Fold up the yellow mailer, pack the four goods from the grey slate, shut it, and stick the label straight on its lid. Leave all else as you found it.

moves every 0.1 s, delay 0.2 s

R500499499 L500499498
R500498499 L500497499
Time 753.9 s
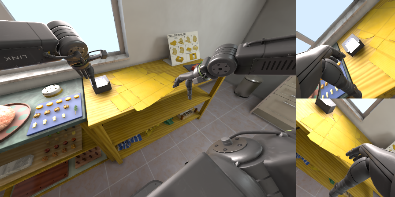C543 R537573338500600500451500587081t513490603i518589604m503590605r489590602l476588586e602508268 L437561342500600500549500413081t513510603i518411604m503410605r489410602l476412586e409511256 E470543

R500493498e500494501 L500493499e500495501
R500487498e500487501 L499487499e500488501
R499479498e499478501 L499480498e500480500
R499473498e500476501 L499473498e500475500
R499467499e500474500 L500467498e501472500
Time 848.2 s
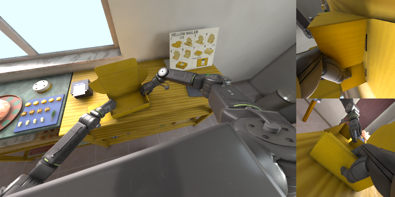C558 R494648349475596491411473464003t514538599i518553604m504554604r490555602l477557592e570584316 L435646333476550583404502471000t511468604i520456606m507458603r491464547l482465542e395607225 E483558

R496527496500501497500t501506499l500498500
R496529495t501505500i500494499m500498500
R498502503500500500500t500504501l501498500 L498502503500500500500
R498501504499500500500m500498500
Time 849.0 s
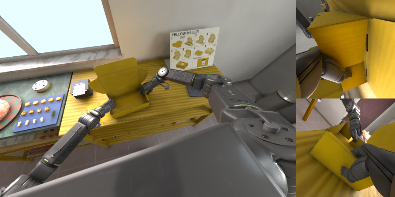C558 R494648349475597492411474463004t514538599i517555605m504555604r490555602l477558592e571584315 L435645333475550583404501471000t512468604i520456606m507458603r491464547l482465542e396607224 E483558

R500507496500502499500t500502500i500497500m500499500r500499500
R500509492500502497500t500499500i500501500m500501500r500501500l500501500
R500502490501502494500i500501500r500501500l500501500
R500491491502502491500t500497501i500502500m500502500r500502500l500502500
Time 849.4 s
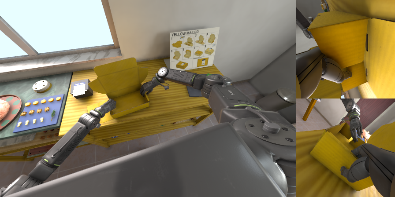C558 R494648349476597492410474464004t514538599i518555605m504556605r490556603l477558592e571584315 L435645333475549583404501471000t512468604i520456606m507458604r491464547l482465542e395607224 E483558

R498477493504502487500t500496501i500502500m500502500r500502500l500502500e508472510
R497464496506501485500t500497501m500502500l500502500
R497461496506501485500i500500499m500501500
R498468496505500488500i500499500
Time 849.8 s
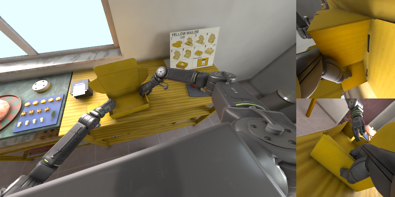C558 R494644346487599495408486465011t514534600i518558605m503558605r489558603l477561592e573580315 L435645332475549584404501471000t512468604i520456606m507458603r491464547l482465542e396607223 E483558

R499479498503500492500t500502499m500499500 Lt501482493m498505498
Rt500503499
R500496500
Rt500504499
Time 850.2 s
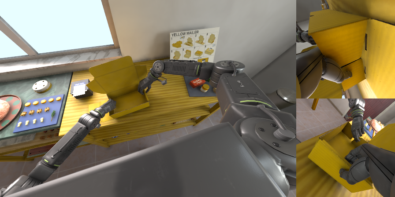C558 R494635346500600500406500465012t514533601i518557605m503558605r489559603l477561592e574570319 L435645332475549584404502471000t512468604i520456606m506459603r491464547l482465542e396607223 E483558

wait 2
R501504499t500504498
R502509500
R503513500
R503514501499499501500
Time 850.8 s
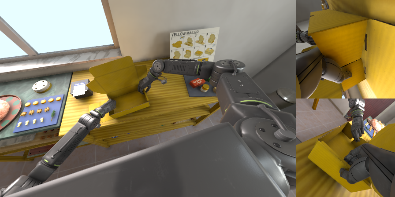C558 R494635346500600500407500464010t514534600i518557605m503558605r489559603l477561592e574570319 L435645332476549584404502471000t511468604i520456606m505459603r491464547l482465542e396607223 E483558

R503514501t500503498
R503513500
hold
R501504499t500502499
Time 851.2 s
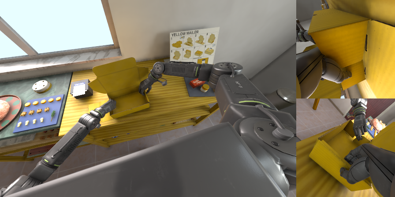C558 R495640346500600499407499464009t514535599i518557605m503558605r489559603l477561592e573572318 L435646332476549584404502471000t511468604i520456606m505458604r491464547l482465542e396607223 E483558

Lt501483494m500507497
Rt500501500
hold
hold
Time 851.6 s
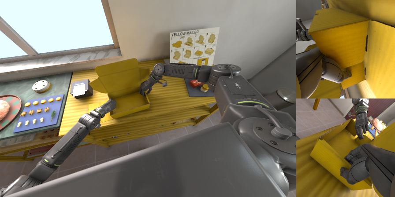C558 R495641346499600499407499464009t514536599i518557605m503558605r489559603l477561592e574573318 L435646332476549583404502471000t511468604i520456606m505458604r491464547l482465542e396607223 E483558

Rt500501500
hold
R500499498
R500498498t499501500
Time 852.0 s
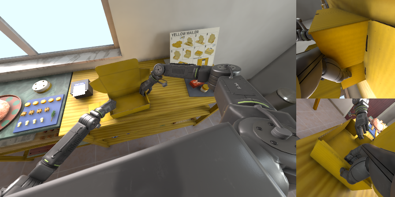C558 R495641346499600499407499464010t514535600i518557605m503558605r489559603l477561592e574573318 L435646332476549584404502471000t511468604i520456606m506458604r491464547l482465542e396607223 E483558

hold
hold
hold
Rt500502500
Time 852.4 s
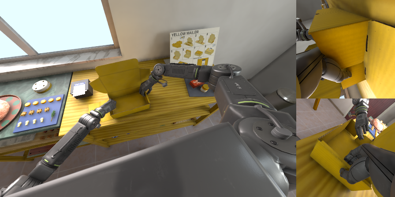C558 R495641346499600499407499464011t514534600i518557605m503558605r489559603l477561592e574573318 L435646332476549584404502471000t511468604i520456606m506458604r491464547l482465542e396607223 E483558

Rt500499500i500502500m500502500r500502500l500502500
hold
Rt500499500r500502500l500502500
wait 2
Rt501500499
hold
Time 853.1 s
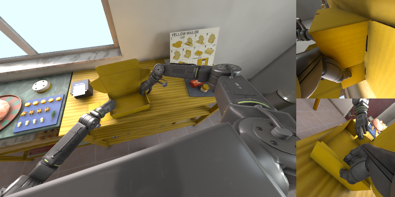C558 R495641346500600499407499464014t514533600i518559605m503560605r489561603l477563592e574573318 L435646332476549584404502471000t511468604i520457606m506458604r491464547l482465542e396607223 E483558

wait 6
R500499499
R499493496500502500500t499497501i500501500r500502500l500501500
R499485494500504500500t499494502m500501500e507489501
R499478492500505500500
R499476491500505500500t500495502i500501500
R499483493t500493502m500501500
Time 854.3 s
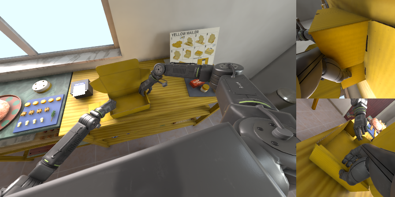C558 R495638345500600499406499466018t513529601i518560605m503560605r489562603l477564592e575572318 L436646332476549584404502471000t511468604i520457606m506458604r491464547l482465542e396607223 E483558

R500490496500502500500t500492502i500501500
Rt499493502
Rt499495501i500501500r500499499
Rm500501501
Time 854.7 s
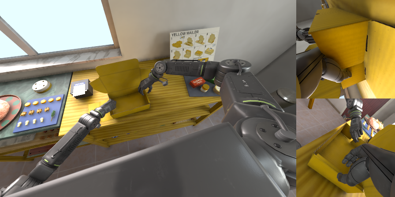C558 R495633343500600500405499470027t513521603i518561605m503561605r489563603l477564592e578568318 L435646332476549584404502471000t511468604i520457606m506458604r491464547l482465542e396607223 E483558

R500500499t500498500
Rt500504500i500496500m500496500r500495500l500497500
R499501500m500495500
R499502500m500495500l500497500
Rt500504500i500496500m500495500r500495500l500496500
R500502500t500503500i500496500m500495500r500495500
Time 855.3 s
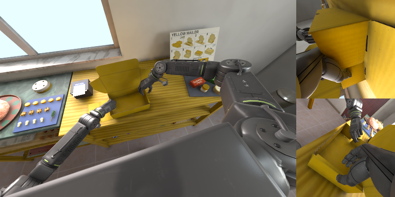C558 R495633343500600499405499470026t513520604i518559605m503559605r489558602l477562592e578568318 L435646332476549584404502471000t511468604i520457606m506458604r491464547l482465542e396607223 E483558

R500502500t500503500i500496500m500495500r500495500l500496500
R500502500t500503500i500496500m500495500r500495500l500495500
R500503500t500503500i500496500m500495500r500495500l500495500
R500504500t500504500i500496500m500495500r500495500l500494500
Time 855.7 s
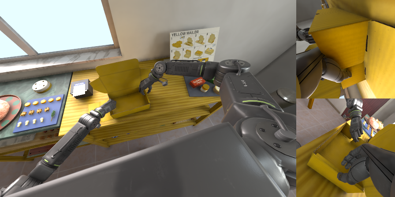C558 R494634343499600499405499470016t513524604i518554605m503552605r489552602l477558592e577568318 L435646332476549584404502471000t511468604i520457606m506458604r491464547l482465542e396607223 E483558

R500508500t500504500i500496500m500495500r500495500l500494500
R500511500t500504500i500496500m500495500r500495500l500494500
R500513499t500504500i500496500m500494500r500495500l500494500
R500512499t500501500i500495500m500499500l500494499
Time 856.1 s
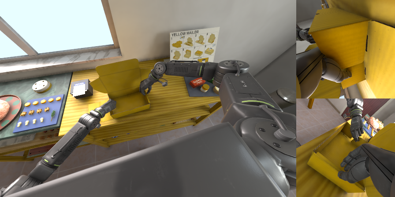C558 R494636343500600499405499470007t513529604i518549605m503547606r489546602l477551592e577570318 L435646332476549584404502471000t511468604i520457606m506458604r491464547l482465542e396607223 E483558

Rt499500500i500495500r500499500
R501505500500500499500t500503499m500499499l500497500
R502496500t502520493i499494497m500495498r500498499l500496500 Lm498508496
R502487500t505536482i499485492m501491496r501496498
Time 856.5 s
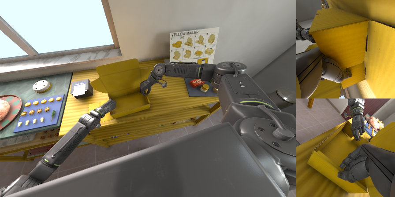C558 R494637344499600500405499470006t512526605i518545606m503544605r489543602l477544591e576571319 L435646333476549584404502471000t511468604i520457606m506458604r491464547l482465542e396607224 E483558

R501480500t507545470i498478486m501487494r501494497
R500478500t506536476i500481488r501495498 Lt502483493m500510495
R500485499t506530479i501479488l500503500e503490501
Ri499478488
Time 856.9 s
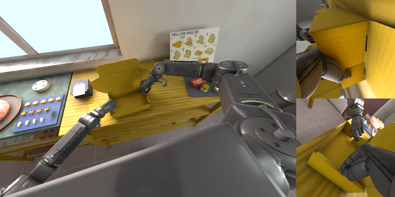C558 R494634343500600500405500470000t512539601i515544605m504541604r490540601l477541592e577569318 L436646332476549583404502471000t510468604i520457606m504458604r491464547l482465542e395607223 E483558

Rt506529478i498477487m501490494r500499500
R500499499i498476487 Lm499508496
Rt506529478
R499499499 Lt501486495i498507497m499506497
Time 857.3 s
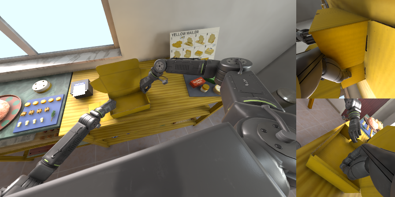C558 R494631343500600500405500470000t513544600i518544605m503539603r490537600l477544592e578566318 L435646332476549584404502471000t510468604i520457606m506458604r491464547l482465542e396607223 E483558

R491500497500503500500t505516489i498488493m501497498r500505501l499504501 Lt500495498i499503499m499503499
R480502494500508500500t502490503i501508501m500512502r499517503l498513501 Lt500501500i500499500m499500500
R464505490500514499500t500469507i501523502m500521503r498525503l499520500 Lt500501500i500499500m500499500
R452509488501518499500t499465507i501524502r500520501 Lt500501500i500498500m500498500
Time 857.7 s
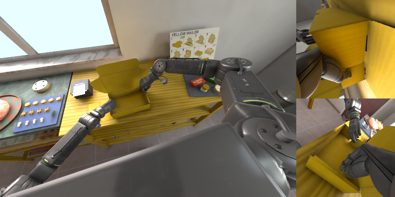C558 R494631343500600500404500470000t511549597i518539603m503538603r490538600l477544592e577566319 L435646332476549584404502471000t510468604i519457606m506458604r491464547l482465542e396607223 E483558

R450521487501518499500i501520502m500514501 L499503500499500500500t500502500i500497500m501497500
R456534488501514500500i500509501m501509500r501506499l501505499e462513507 L499501500t501505500i500494500m500493500r500500501l500500501
R470546491500509500500i499503501r500503500l501502500e466521502 L500493498t502511500i500488500m500487501r500501504l500501503
R482551494t501499500e473526497 L501481497t503513500i500488500m500488501r500501503l501503503
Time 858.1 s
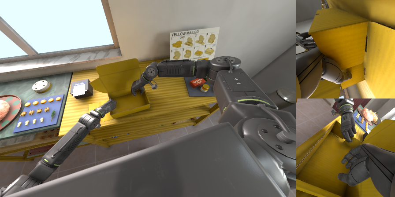C558 R478635340502600500401502490031t511517604i520563605m503558605r490561602l476564592e566569322 L436646332476550583404502471004t510471604i519454606m506455604r491464547l482465542e396607224 E483558

R493546496m500502500e482526494 L501470495t502508500m500491501r500502505l500501503
R499535497i499499500e489520494 L499463494t501501500r500500503l501502503
R502525498 L489464489r500499503
R503518499 L478468485r500500502l501500504
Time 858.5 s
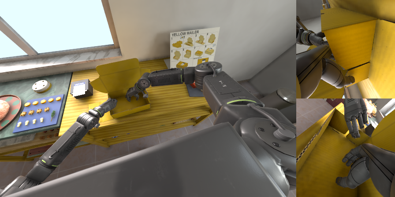C558 R472649338502600499400502495037t512514604i519565606m504563605r490564602l477566592e559575321 L436641331476551583404502471027t512482604i519443606m506443605r491465550l482467545e395606222 E483558

R504515499i499500500 L471478484r500500502
L471487486
Rt501501501 L479494492r500500501l500500501
Lr500501501
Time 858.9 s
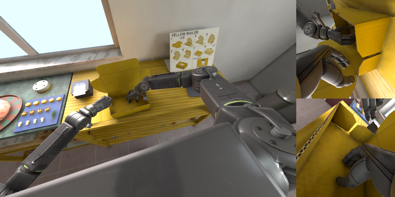C558 R471654339500600500400500496036t512515604i518563605m503563605r490564602l477566592e558578321 L430631328476550583404501471026t512480604i519441606m506441605r492465554l482467549e387599220 E483558

Rt502501501
hold
Ri499501501m500501501
Rt502501501
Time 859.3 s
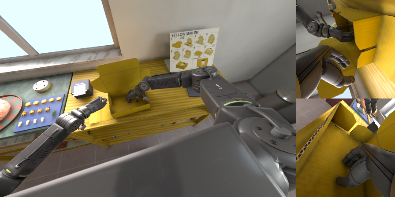C558 R471654339500600500400500495036t512515605i518563605m503563605r490564602l477566592e558578322 L424629326476550583404501471026t512480604i519441606m506441605r492466555l482467550e383594218 E483558

Rm500502501
R504515500t503501501
Rm500502501 L501500502
L501500503
Rt503501500
hold
Ri499502501
Rt504501500
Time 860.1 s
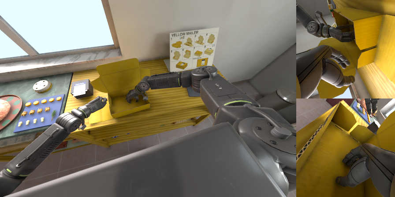C558 R471654339500600500400500495036t512515605i518563605m503563605r490564602l477566592e557578322 L425629326476550583404501471026t512480604i519441606m506441605r492466555l482467550e383594218 E483558

Rm500503501
Li500499500m499500500
Lt500506501i500492501m499507496
Lt500517501i497481501m498518483
Lt500526500i495474499m499520469
Rt505501500 Lt500525498i494477497m501514467
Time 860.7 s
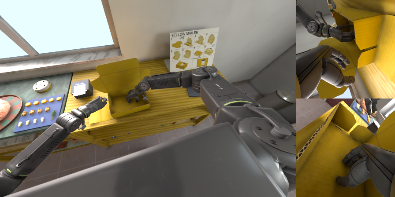C558 R471654339500600500400500495036t512515604i518563605m503563605r490564602l477566592e558578322 L425629326476550583404501471029t512483605i519437606m505445603r492466555l482467550e383594218 E483558

Lm501505475
Lm500502489
Lm500501494
hold
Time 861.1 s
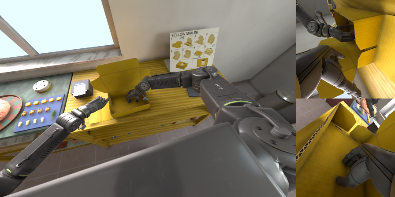C558 R471654339500600500400500495036t512515604i518563605m503563605r490564602l477566592e558578322 L425629326476550583404501471059t512509604i514411604m505463567r492466555l482467550e383594218 E483558

L499502501499500499500t500496501i499505501
Rm500504502 L496503500496499496500t500491500i499510499
Rt506502501 L492506499492498493500t500489496i499511497
L488508499488497489500t500487489i500512489
Ri499503500 L485510498485497487500t501488487i501511488
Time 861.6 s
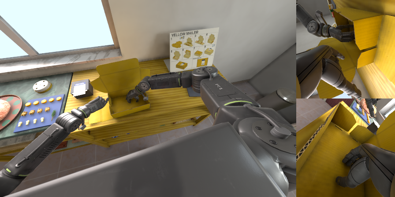C558 R471654339499600500400499495036t512515604i518563605m503563605r490564602l477566592e558579322 L424629326476551582404502471054t512506604i513416605m505464563r492466555l482467550e383593218 E483558

L483511498483497486500t501490490i501510490
R503515499500501498500m500504501 L481511498482497485500t501489495i501510496e487478511
L481511498482496485500t500491498i500506499e492485509
Rt506501500 L482511498482496485500t500496499i500503499m500500499l500500499e496492507
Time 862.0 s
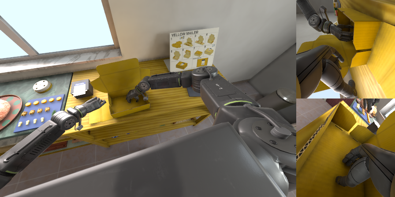C558 R472654339500600500400500495036t512515605i517564605m504564605r490564602l477566592e558578322 L419633325483568571407511466029t513490592i513433592m505464563r492466555l482467550e377584222 E483558

Ri499501501 L483511498482496485500t500501500i500501500l500500499e499497506
Ri499500501 L482512498482496485500t500499500i500503500l501500500e501501506
L482512498482496484500l500500501e502504507
Ri500500501 L482512498483497484500t500497500
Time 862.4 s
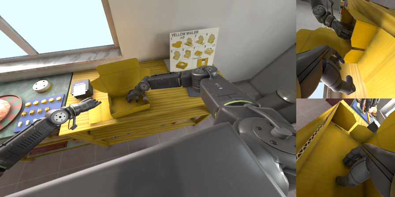C558 R471654339501600500400501496036t512515604i517565605m504564605r490564602l477566592e558578322 L414637323491582557410518460021t513484590i514437591m505464562r492466555l482467550e376582224 E483558

R504515499 L482512498483497485500t500497499i500504499l500500499
Rt502501501 L482512498483497485500t500499500i500501500l501500500
Rm499503502 L482513497482496485500t500498499i500502499l500500499
Rt501501500i500499500 L482513498482496485500t501500500i500498500l500500501
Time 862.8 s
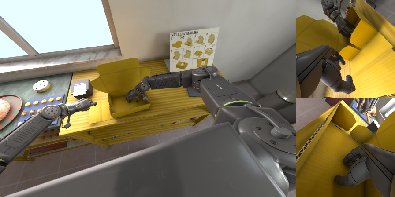C558 R471653339500600500400500496037t515515605i517565605m504564605r490564602l477566592e558578322 L408641322505592539416525452017t513482591i514441591m505464562r492466555l482467550e377584226 E483558

Rt500501500 L482513498483496486500
Ri501499500 L484514498484497487500
Rt499501500 L488515499488497490500
L493518500491498493500l500500499
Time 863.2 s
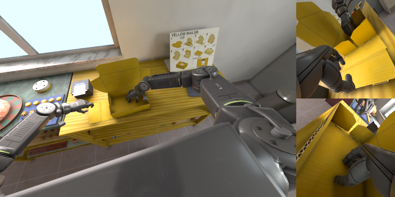C558 R471653339500600500400500496037t515515605i517564605m503564605r490564602l477566592e558578322 L403645320521596520423529443016t514481590i514441591m505464562r492466555l482467550e380587231 E483558

Rt498502500 L498519501
L500519501
Rt497502500 L501519501
Ri501499500 L502516501
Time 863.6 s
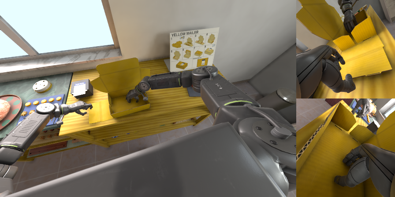C558 R471653339500600500400500496037t515515605i517564605m504564605r490564602l477566592e558578322 L400651319530595510427529438016t514481590i514440591m505464562r492466555l482467550e382590236 E483558

Rt496502500
Ri502498501 L501505501
Rt495502500
hold
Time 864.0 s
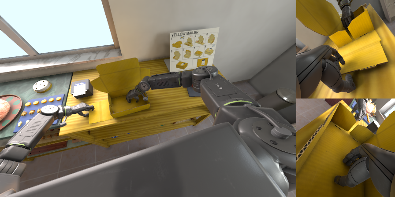C558 R471653339500600500400500496037t515515605i517564605m503564605r490564602l477566592e558578322 L400656319530595509427529438016t514481590i514440591m505464562r492466555l482467550e385592238 E483558

hold
Rt494502500m499503501 L505500502t499500501
Ri502498500 L508498502
Rt493502500 L510492503t499500501
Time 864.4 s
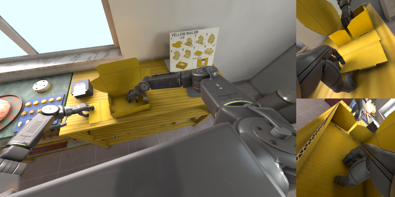C558 R471653339499600500400499497036t515515605i517564606m503564606r490564602l477566592e558578322 L400656319530595509427528438016t514481590i514440591m505464562r492466555l482467550e384592238 E483558

Rt493502499 L509484503e493491495
L510475504e490486494
Rt492503499 L512469505t501499499
L516465506
